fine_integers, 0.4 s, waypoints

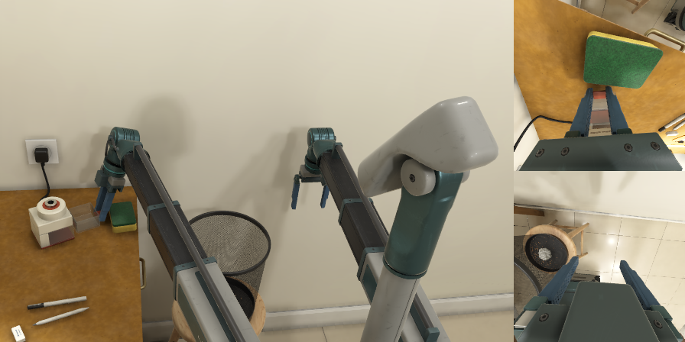R 793 -169 761, 0 0 -100, 0 -100 0, 80. L 776 443 775, -14 31 -94, -92 -39 1, 23. Camera -563 353 1917, 78 -20 -59, -18 -98 10
79288,-16938,76123,31412,-1,-33,8000,77605,44291,77538,-24401,16094,4348,2312

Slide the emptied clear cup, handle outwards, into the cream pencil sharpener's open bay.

79299,-16935,76114,31415,-1,-16,8000,77539,45016,77499,-24482,16000,4372,1725
